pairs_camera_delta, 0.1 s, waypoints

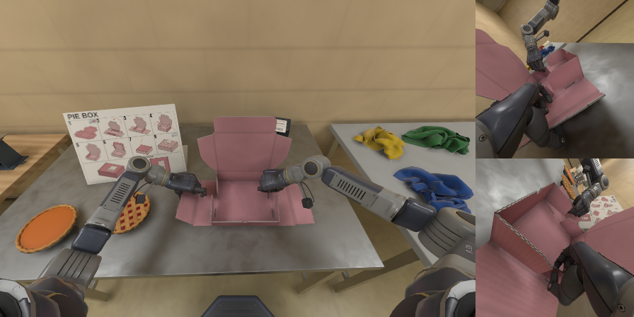R 121 130 695, 0 46 89, -100 -2 1, 0, tips 18 35 106, 20 50 107, 7 45 63, -10 43 56, -22 41 51. L -164 158 683, 32 67 67, -95 22 23, 30, tips 16 -16 107, 16 -78 107, 6 -44 75, -10 -40 66, -21 -39 59. Base. Head 0 45. Camera 613, 0 -71 -71

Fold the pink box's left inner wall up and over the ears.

R: position x=+0 y=+6 z=+4 rotation rx=-0.4 ry=-0.1 rz=-0.2 grip=+1 thumb thumb_x=+2 thumb_y=+19 thumb_z=-11 index index_x=+4 index_y=-17 index_z=-13 middle middle_x=+0 middle_y=+0 middle_z=+0 ring ring_x=+0 ring_y=+0 ring_z=+0 little little_x=+1 little_y=-1 little_z=+1 | L: position x=+22 y=-19 z=-19 rotation rx=+0.1 ry=-6.0 rz=+6.6 grip=-1 thumb thumb_x=-1 thumb_y=+0 thumb_z=+0 index index_x=-1 index_y=+0 index_z=+0 middle middle_x=+0 middle_y=+0 middle_z=+0 ring ring_x=+0 ring_y=+0 ring_z=+1 little little_x=-1 little_y=+0 little_z=+1 | base forward=+0 left=+0 turn_left=+0.0 | head pan=+0.5 tilt=+0.1
